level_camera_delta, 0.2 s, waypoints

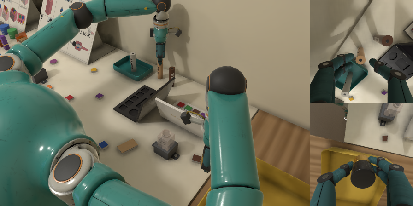R 131 555 412, -1 100 0, 38 0 93, 31, tips 0 -24 145, 12 24 146, -12 24 146. L 18 626 993, -1 100 0, -5 0 -100, 37, tips 0 28 146, 12 -26 147, -12 -27 147. Base. Camera 731, -1 66 75, 100 1 0

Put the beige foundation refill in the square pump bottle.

R500500500500500500486t500529488i500475490m500474490 L500510500500500500490t500494500i500506500m500505500 B500500500
